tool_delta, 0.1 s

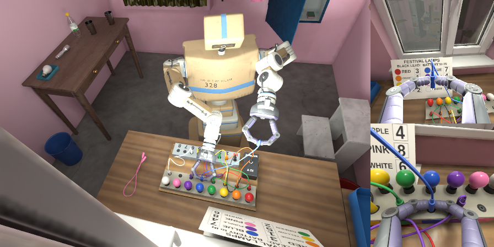R -25 987 402, -27 47 -84, -95 -2 30, 5, tips 0 -12 128, 0 9 129. L 179 646 380, -28 37 -89, -96 -1 29, 5, tips 0 12 130, 0 -10 131. Base. Camera 1048, -8 80 60, 99 10 0

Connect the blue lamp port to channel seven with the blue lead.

R500500501500499500495t500516490i500474481 L500500502500500500495t500491495i500514492 B500500500
